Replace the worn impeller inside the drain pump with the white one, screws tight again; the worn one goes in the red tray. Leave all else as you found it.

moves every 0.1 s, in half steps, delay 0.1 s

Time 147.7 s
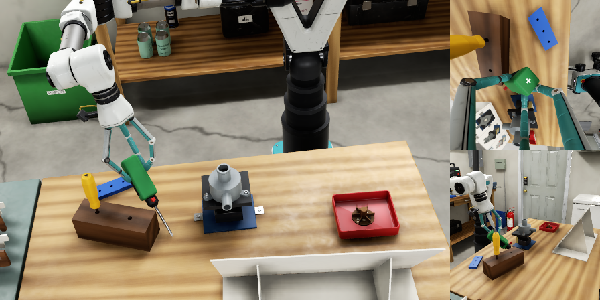C543 R427770523521596483562500579031t500460698i493508697m486506695e397711623

R523468477505500507500
R525466474506500508500
R528466471505500510500i466465470
R529466470505500510500
R531468468505500510500
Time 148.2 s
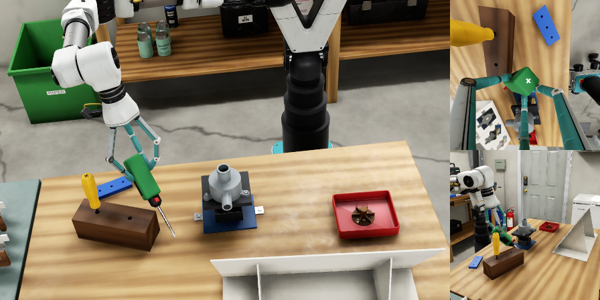C543 R431764518517598487561500579031t500460698i493508697m486506695e401706615

R529470470506500508500
R529474470505500510500e531468450
R527478473503500508500e530470454
R523480477505500507500
R515486486
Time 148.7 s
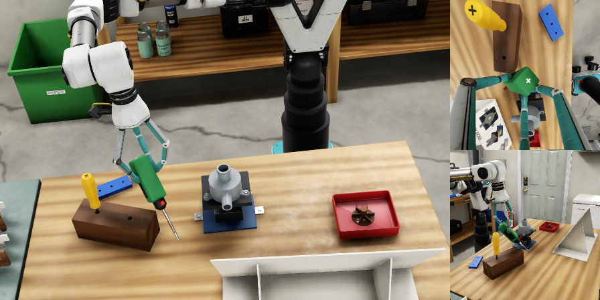C543 R436760511510599491561501579031t500459698i493508696m486506695e407699604

hold
hold
R502496504497500500500
hold
hold
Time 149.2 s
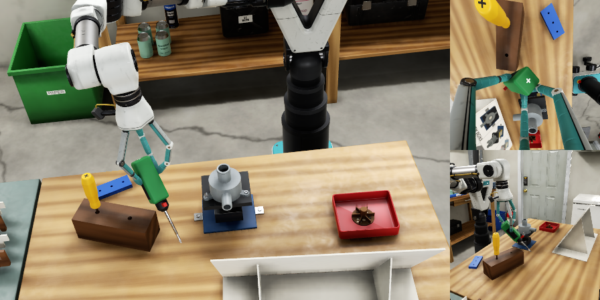C543 R437758509509599493561500579031t500459698i493508696m486506695e409697601

Ri466464470
R503492503500496503500
R502486501499490504500
R503480500498480509500
R503474500498470511500
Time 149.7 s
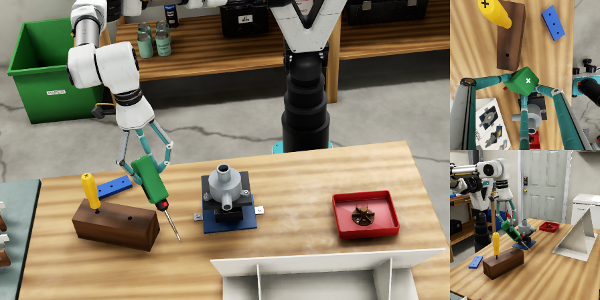C543 R437758509508599493559502581031t500459698i492508697m486506695e409696601

R504470501497464516500
R504466501497462516500
R504466501497462516500
R503468503497462516500i467463470
R503468503498462517500
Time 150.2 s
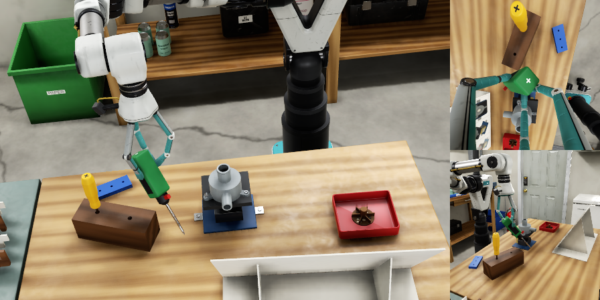C543 R437752509499600492536508593031t500459698i492508697m486506695e411693599

R504468501497460519500
R504466501495460517500
R504468501497460516500e506482502
R502468501497462516500
R502468501497462516500
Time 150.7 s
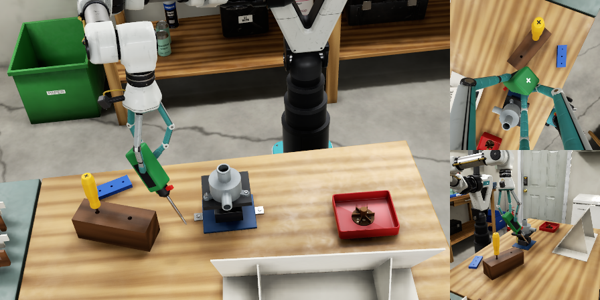C543 R436747508490599488507512599031t500459698i493508697m486506695e412690599

R502470501498462517500
R500470503497460516500
R499470502497460516500
R497472500497462516500i468462470
R497472500497462516500
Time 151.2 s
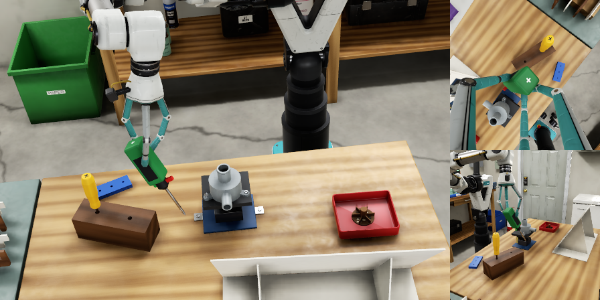C543 R435741508483597483478513597031t500459698i492508697m486506695e413687600

R496476499497462516500
R494476498497460516500
R493478496497460516500
R493478496497460516500
R491480495497462516500
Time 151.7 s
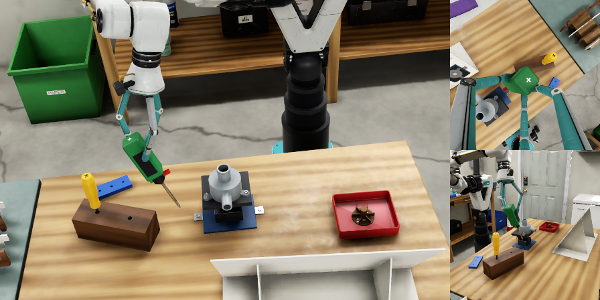C543 R433737506478594476450510586031t500459698i493507697m486506695e412687602

R490482496497462516500
R488484495497462516500e490502518
R486484495497462516500
R484486494497460516500
R483486493497460516500i468461469
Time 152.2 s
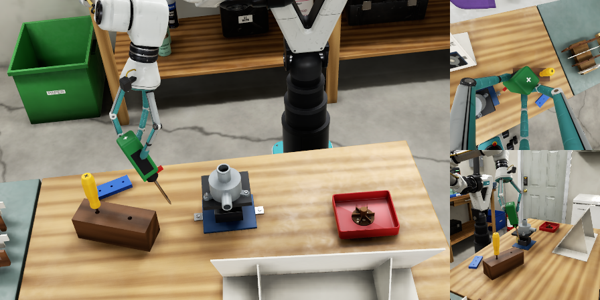C543 R430734504475591467428505569031t500459698i493507697m486506695e410687605

R483490493497460516500
R481490491497462516500
R481490491495462517500
R480490490495462517500
R480490490497460516500
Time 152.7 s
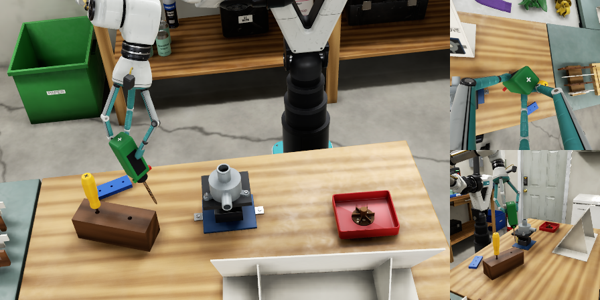C543 R426732501475587458411496546031t500459698i493507696m486505695e407689609

R480490490497460516500i465468471
R480490490497462516500
R480490493497462516500
R481492491497462516500m537481481
R484498494498468514500
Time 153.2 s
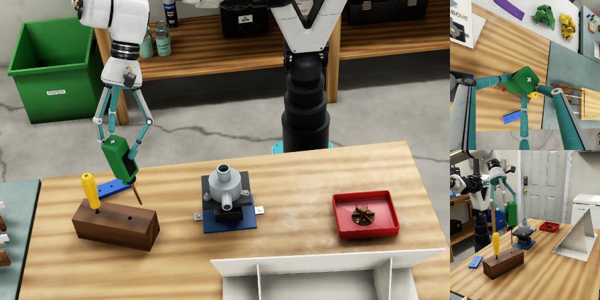C543 R421731498478584450403486520032t500459698i492508697m486506695e404693613

R488510495499478510500
R496514499e494508510
R499510502
hold
hold
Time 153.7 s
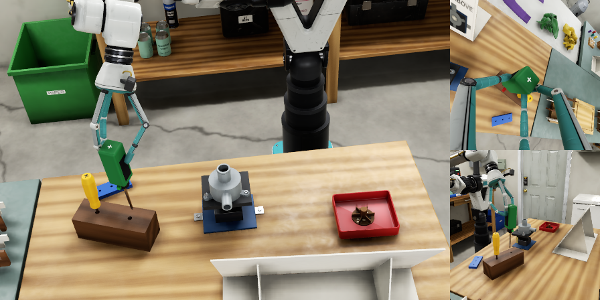C543 R419733496480583447402481508032t500459698i492508697m486506695e403696615

hold
R503502505493500502500
R502506510489500504500
R504508511486500504500
R504506511489498504500
R503508505
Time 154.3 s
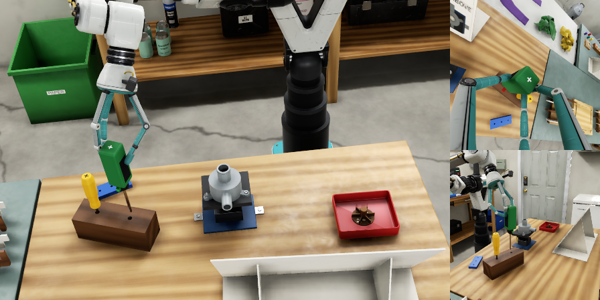C543 R418734497478580444402480509032t500459698i492508697m486506695e401698618

R502508501496500502500
R500506500
hold
hold
hold
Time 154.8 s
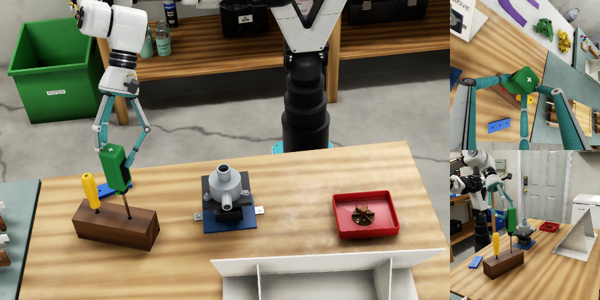C543 R418736496478578441403479509032t500459698i492508697m486506695e400700619

R503500503
R505506504
R505510504
R503512505
R502514504
R502518504
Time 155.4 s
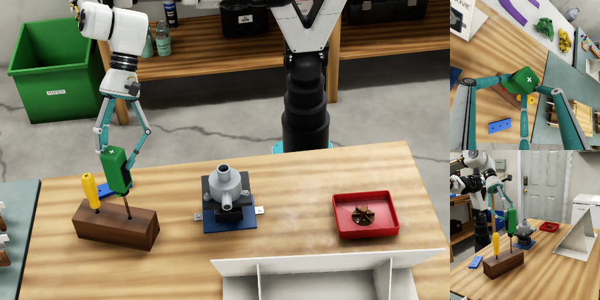C543 R418738497477578441403479509032t500459698i492508697m486506695e400701619

R503528503
R503536503
R503542505
R503544505
R503538505
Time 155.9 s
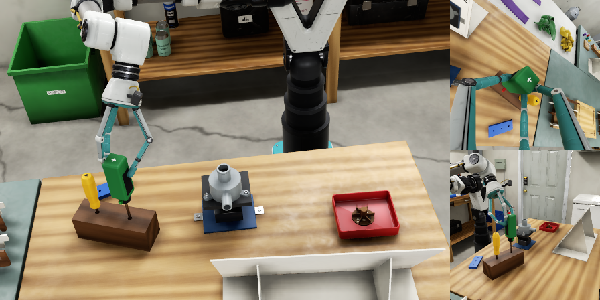C543 R418745496477578441403479509032t500459698i492508697m486506695e399703620

R503530503
R503522503
R503516503
hold
hold
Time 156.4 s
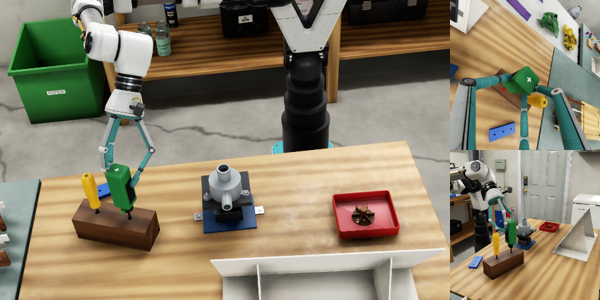C543 R418752497477578441403479509032t500459698i492508697m486506695e399705621

hold
hold
R503498503t500522496i481483488m520490493
Rt500499500i500500501m500500501
Ri501500500m499500500
Rt500499500i501500499m499500500
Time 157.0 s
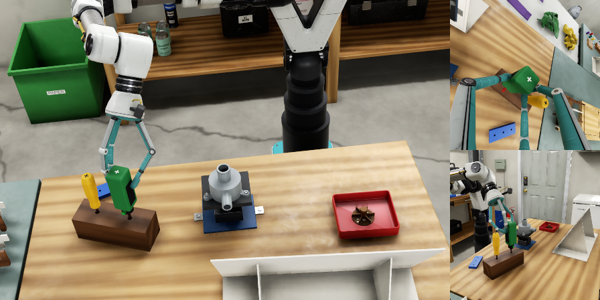C543 R418753497477577441403479509034t500457698i494509698m485507696e399706621

Rt500499500i501500499m499500500
Rt500499500i502500499m498501500
Rt500492501i515503501m488508502
Rt500485500i530510501m482512502
Rt500483501i544516501m479514503
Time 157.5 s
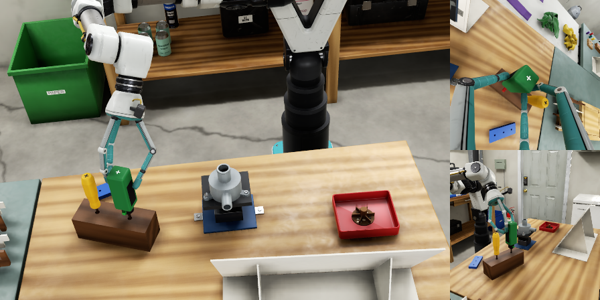C543 R418753497478577441403479509045t500451699i503512698m477512697e399706621

Rt500491501i532510501m486510502
Rt500499501i518506501m492505501
Rt500503500i505501501m497502500
Rt500504500
Rt500504500
Rt500504500
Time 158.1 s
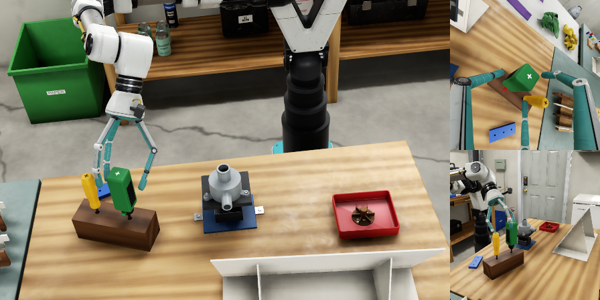C543 R418753497478577441403479509091t500441700i542525700m458524699e399706621

Rt500504500
Rt500504500
Rt500505500
Rt500505500
hold
